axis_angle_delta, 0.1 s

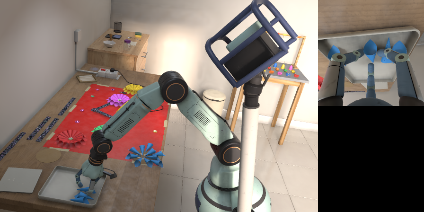R 521 135 775, 22 -2 -98, 56 82 11, 37, tips 0 -27 147, 23 13 146, -23 13 147. Base. Camera 218 1137 1722, 4 -89 -45, -99 -11 13

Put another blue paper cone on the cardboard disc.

position: -0.2 0.1 0.0; rotation: 0.00 0.00 1.00 3.0; gripper: 3.8; thumb: 0.0 0.0 0.0; index: 0.0 0.0 0.0; middle: -0.1 0.0 0.0
